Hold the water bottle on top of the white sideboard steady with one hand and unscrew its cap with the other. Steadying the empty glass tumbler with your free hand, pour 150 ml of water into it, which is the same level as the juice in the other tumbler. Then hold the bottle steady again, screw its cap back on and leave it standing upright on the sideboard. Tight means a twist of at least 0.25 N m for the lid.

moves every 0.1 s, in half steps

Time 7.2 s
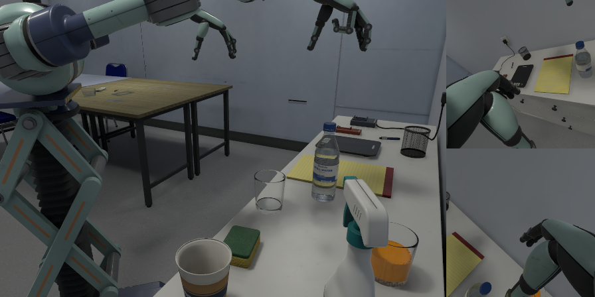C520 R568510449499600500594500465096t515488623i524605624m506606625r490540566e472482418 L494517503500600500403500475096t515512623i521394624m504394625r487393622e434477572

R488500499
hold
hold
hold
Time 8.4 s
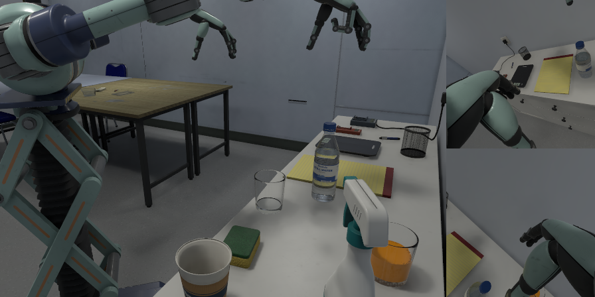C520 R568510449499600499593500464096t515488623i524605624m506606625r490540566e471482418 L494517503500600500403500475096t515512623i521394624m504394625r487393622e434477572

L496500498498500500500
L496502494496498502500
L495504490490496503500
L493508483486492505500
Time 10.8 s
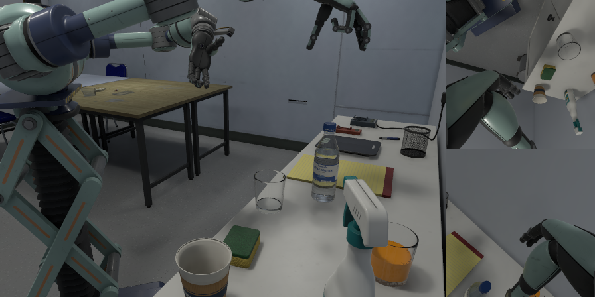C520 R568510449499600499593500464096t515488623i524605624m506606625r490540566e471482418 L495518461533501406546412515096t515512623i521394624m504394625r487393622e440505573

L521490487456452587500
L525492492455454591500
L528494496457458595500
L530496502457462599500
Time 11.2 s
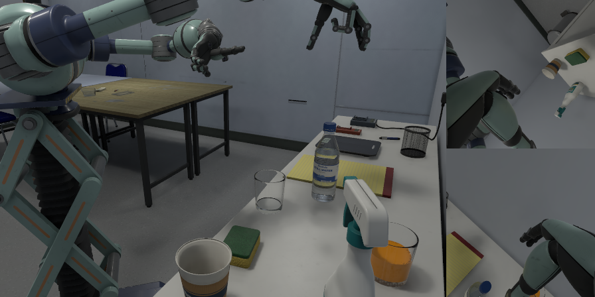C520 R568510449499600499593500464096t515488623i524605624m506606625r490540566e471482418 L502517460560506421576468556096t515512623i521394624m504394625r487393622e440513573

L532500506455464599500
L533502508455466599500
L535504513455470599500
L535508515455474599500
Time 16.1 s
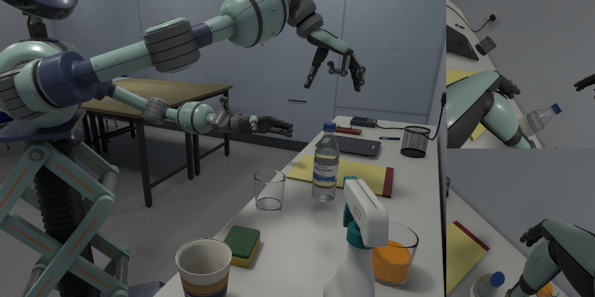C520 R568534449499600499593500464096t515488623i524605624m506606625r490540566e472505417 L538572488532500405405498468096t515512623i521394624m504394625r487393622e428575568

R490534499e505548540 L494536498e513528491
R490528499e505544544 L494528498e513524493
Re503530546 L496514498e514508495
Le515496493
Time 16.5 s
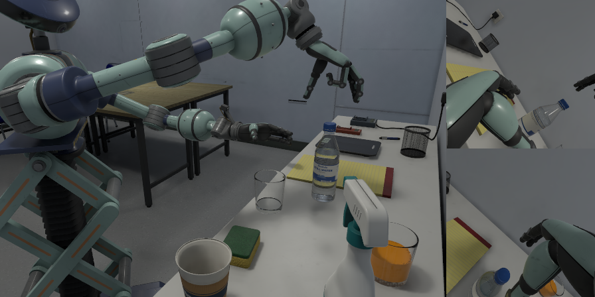C520 R568540449499600499593501464096t515488623i524605624m506606625r490540566e472512418 L538578488533500405405498467096t515512623i521394624m504394625r487393622e428581568

R490498499
R490502497
hold
Rt500501500i500496501m500499500
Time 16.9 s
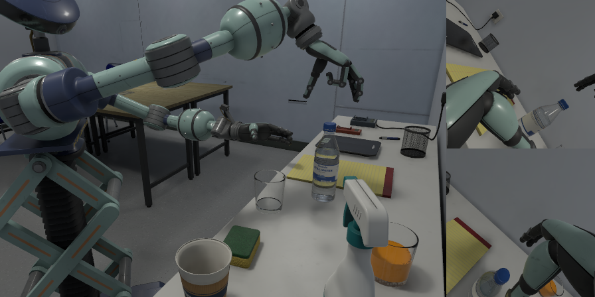C520 R568540449499600499593500464096t515488623i524605624m506606625r490540566e472512419 L538577488532500405405498468096t515512623i521394624m504394625r487393622e428581569

R490506499t500504501i500493501m500496500
R490508499t500507501i500490501m500492500
R490514497t500510501i500490500m500490500
R490520497t500511501i500489500m500489500
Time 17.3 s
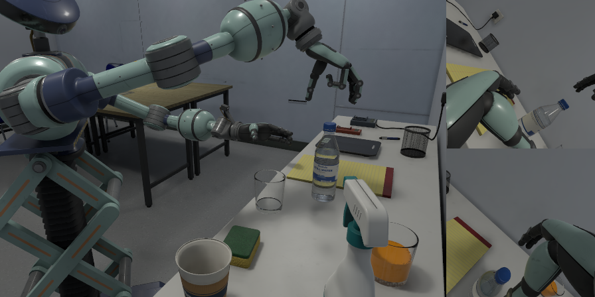C520 R567541449499600499593500464087t515495624i524594626m506599625r490540566e472513418 L538577488532500405405498468096t515512623i521394624m504394625r487393622e428581568

R490526497t500511500i500489500m500489500
R492528497t500511500i500496500m500489500
R492528499t500504500i500496500m500495500
R492524499t500504500m500495500
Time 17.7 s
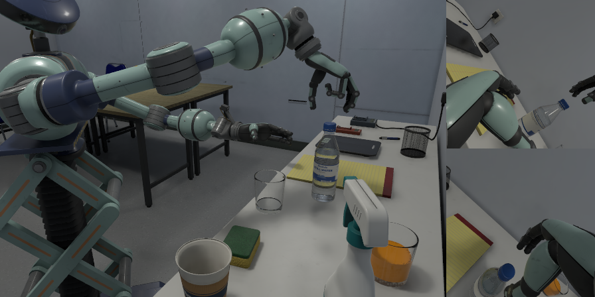C520 R567547449499600499593500464064t515507625i524586626m506586625r490540566e472516415 L538578488532500405405498468096t515512623i521394624m504394625r487393622e428581568

R492518499502500498500i500499500m500499500
R492514497t500512499i499495499m500494499r500500498
Rt500501500i500499500m500499500r500500501
Rt500499500r500500501
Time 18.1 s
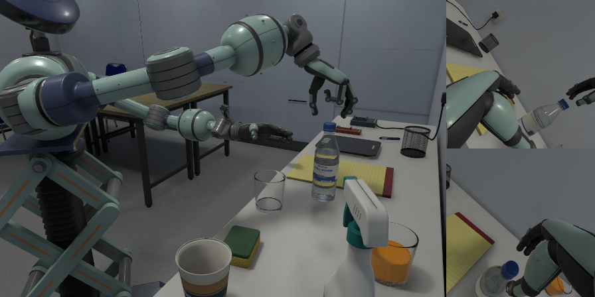C520 R567550449500600500593500464053t515514624i523581625m506582625r490540565e472518413 L538578487532500405405498468096t515512623i521394624m504394625r487393622e428581568

Rt500496500r500500501
hold
R494500500
R494508500
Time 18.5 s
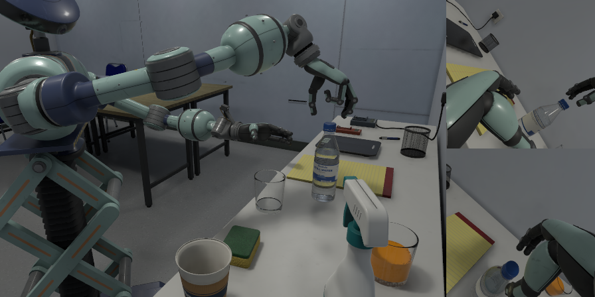C520 R567550449500600500593500464058t515510624i524583626m506584625r490540566e472518413 L538578488532500405405498468096t515512623i521394624m504394625r487393622e428581568

R494518500t500502500i500499500m500499500
R494528498t500505500i500496500m500495500
R494538498t500506500i500495500m500492500
R494540498t500505500i500495500m500495500e508522525
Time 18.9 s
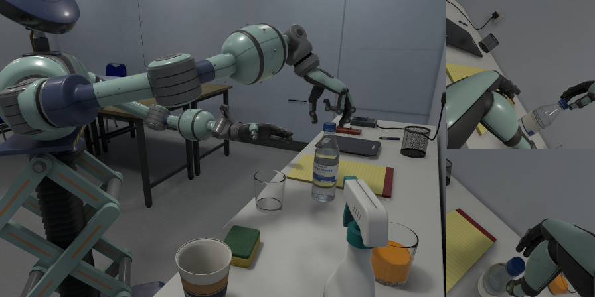C520 R567557449500600500593500464049t515515624i524579626m506578625r490540566e473521412 L538578488532500405405498468096t515512623i521394624m504394625r487393622e428581568

R494536498t500504500i500495500m500495500
R494526498t500504500i500495500m500496500
R494518500t500504500
R494510500t500502500
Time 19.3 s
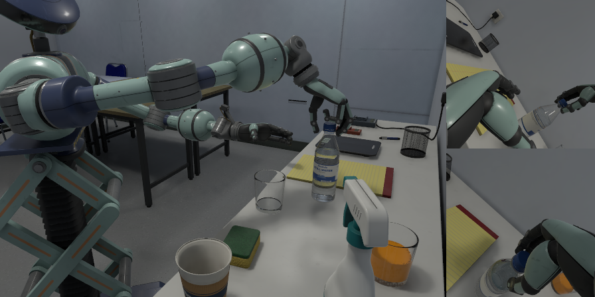C520 R567562448500600500593500464040t515519624i524574626m506574625r490540566e473523410 L538578488532500405405498468096t515512623i521394624m504394625r487393622e428581568

Rt500499500
Rt499500500i500499500
Ri500498500m500499500
Rt500504500i500495500m500495500
Rt500508500i500492500m500492500
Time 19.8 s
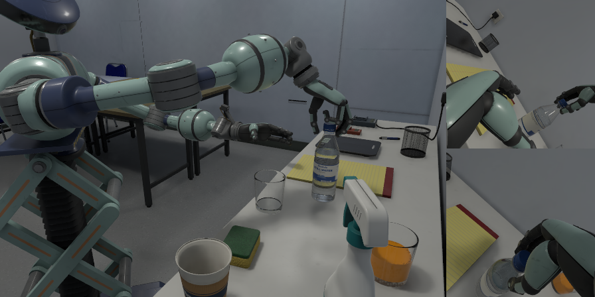C520 R567563448500600500593500464037t515520624i524572626m506572625r490540566e473523410 L538578488532500405405498468096t515512623i521394624m504394625r487393622e428581568

Rt500510500i500494500m500490500
Rt500510500i500494500m500495500
Rt500504500i500495500m500499500
Rt500501499i500498499m500498499
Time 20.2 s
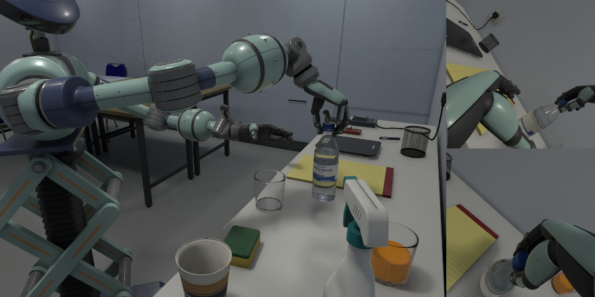C520 R567562448500600500593500464022t515528625i524565626m506565626r490540566e473523410 L538578488532500405405498468096t515512623i521394624m504394625r487393622e428581568

Rt501506498i499496499m500494498r500500498
Rt501511497i499495498m500492497r500500497
Rm500494498r500500497
Rt501512497i499495498m500494498r500500497
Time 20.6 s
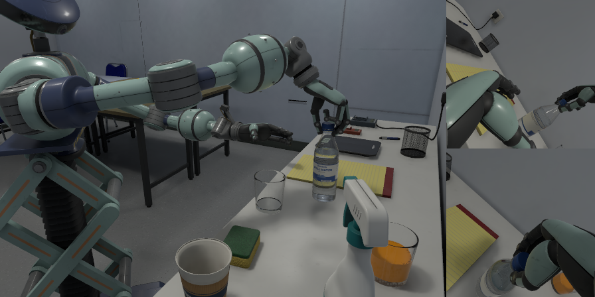C520 R567563448500600500593500464020t515528624i524564625m506563625r490540564e473523410 L538578488532500405405498468096t515512623i521394624m504394625r487393622e428581568

Rr500500497
Ri499495499r500500497
R492496499r500500497
R492492499
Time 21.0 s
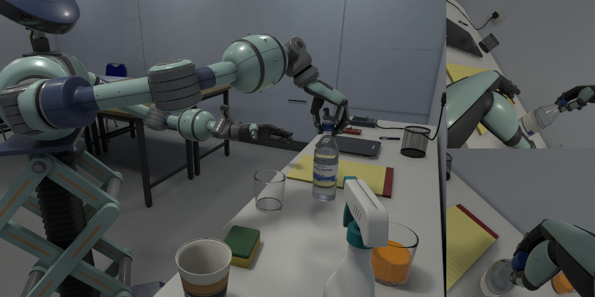C520 R567562449500600500593500464020t515529624i524564625m506564625r490540560e473523410 L538578488532500405405498468096t515512623i521394624m504394625r487393622e428581568

R492486501500502500500t501511497r500501497
R492478501500506500500t501512497i499494498m500493497
R488472505500514500500t501514496i499493498m500492497
R479472511500522500500t501515496i499492498m500491497r500501499
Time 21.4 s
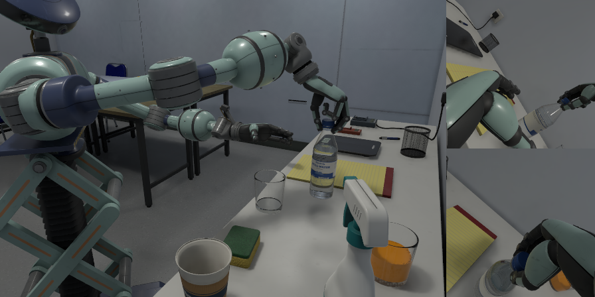C520 R567560449500600500592500460019t515529624i524564625m506563625r490541557e473521412 L538578487532500405405498468096t515512623i521394624m504394625r487393622e428581568

R471474518500530500500t501516495
R462478527500534500500r500501499
R455484533500538500500r500501499
R451490537500538500500
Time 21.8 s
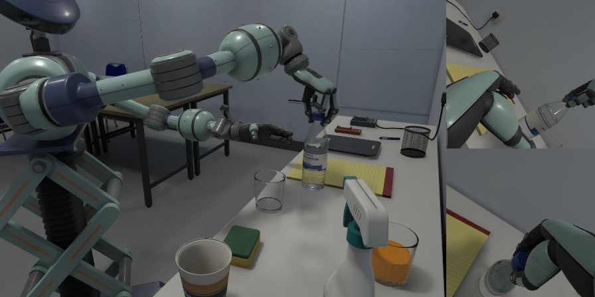C520 R561556454500600500580500439019t515529624i524563626m506563626r490543556e473519418 L538578488532500405405498468096t515512623i521394624m504394625r487393622e428581568

R449492536500538500500
R449496536500538500500e501500572
R451500537500536502500e498502576
R453502535500534502500
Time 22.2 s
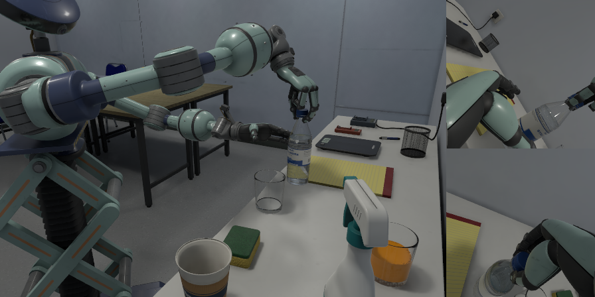C520 R553556461500600500563499422019t515529624i524564626m506563626r490543556e473517426 L538578488532500405405498468096t515512623i521394624m504394625r487393622e428581568

R458506531502528502500
R464512523502520500500
R475516512500510500500 L494498498
R484518505500504500500
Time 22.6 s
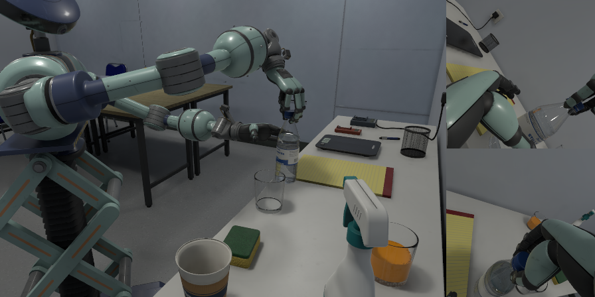C520 R546558467500600500547500412019t515529624i524564626m506563626r490543556e473519430 L538578488532500405405498468096t515512623i521394624m504394625r487393622e428581568

R490516501
R492514499
R494508500
R494504498
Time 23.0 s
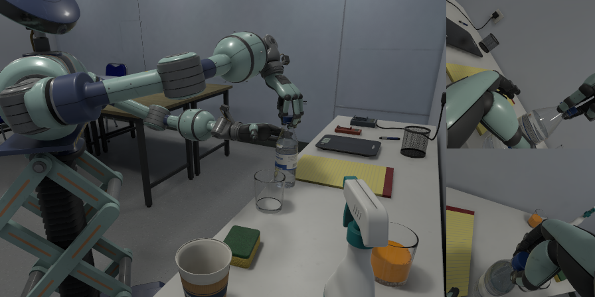C520 R546562468500600500547500412019t515529624i524564626m506563626r490543556e474521430 L538578488532500405405498468096t515512623i521394624m504394625r487393622e428581569

hold
hold
hold
R494504498t501509498i499495499m500494498
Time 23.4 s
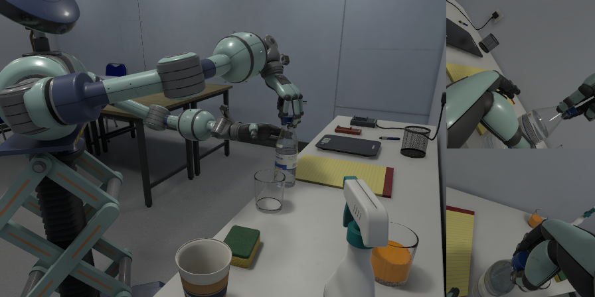C520 R546562468500600500547500412019t515529624i524564626m506563626r490543556e474521430 L538578488532500405405498468096t515512623i521394624m504394625r487393622e428581569

Rt500502500i500499500m500499500
R494502498t500499500i500501500m500501500
hold
Rt500500499i500501500m500501500
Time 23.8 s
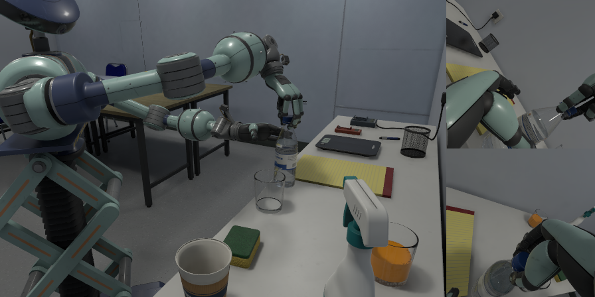C520 R545562468500600500547500412022t515527624i524565626m506564626r490543556e474521430 L538578488532500405405498468096t515512623i521394624m504394625r487393622e428581569

Rt500499500i500502500m500502500
Rt500497500i500505500m500505500
Rt500492500i500508499m500509499r500498504
Rt500488500i500510500m500510500r500497506
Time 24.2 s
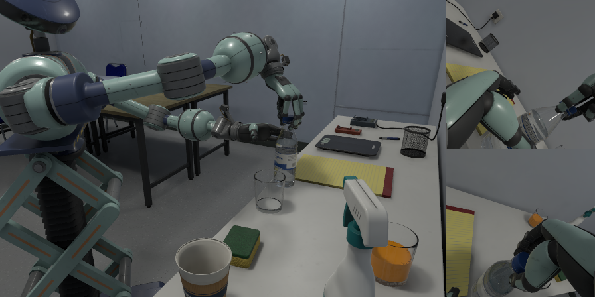C520 R545562468500600500547500412031t515523624i524569626m507569626r490542556e474521430 L538578488532500405405498468096t515512623i521394624m504394625r487393622e428581569

Rt500484500i500511500m500511500r500498508
Rt500483499i500511500m500511500
Rt500491500r500500504
Rt501500500
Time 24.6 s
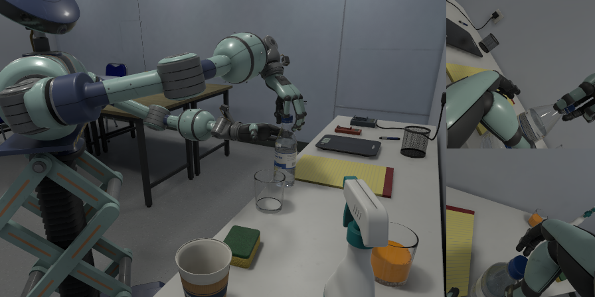C520 R546562468500600500547500412062t515505624i524582625m507582626r490540564e474521430 L538578488532500405405498468096t515512623i521394624m504394625r487393622e428581569

Rt500505501
Rr500500501
hold
Rt500501500
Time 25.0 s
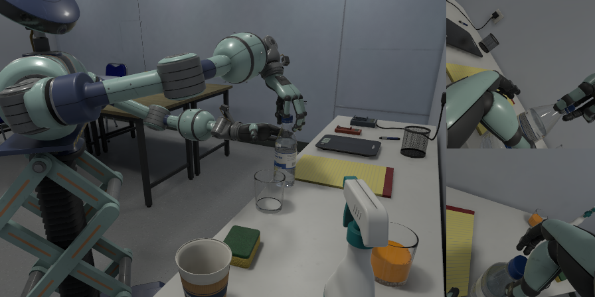C520 R546562468500600500547500412058t515510625i524583625m507584625r490540566e474521430 L538578488532500405405498468096t515512623i521394624m504394625r487393622e428581569

R494498500
hold
hold
R494496498
R494488498
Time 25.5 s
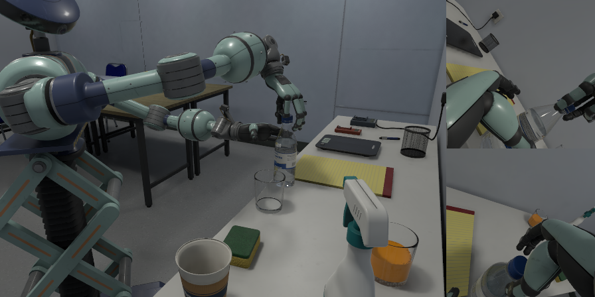C520 R546562468500600500547500412058t515511625i524583625m507584625r490540566e474521430 L538578488532500405405498468096t515512623i521394624m504394625r487393622e428581569

R494478498
R492468499
R492462499
R494460498
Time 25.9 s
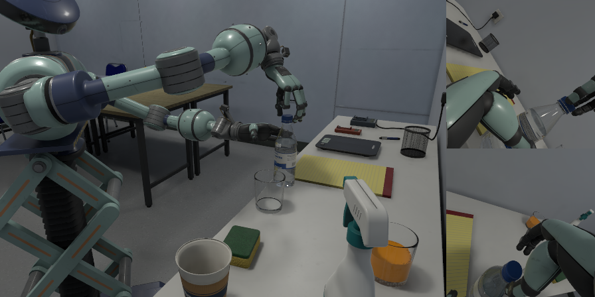C520 R545555468500600500547500412058t515511625i524583625m507584625r490540566e473518431 L538578488532500405405498468096t515512623i521394624m504394625r487393622e428581569

R494466498
R494476498
R492486497
hold
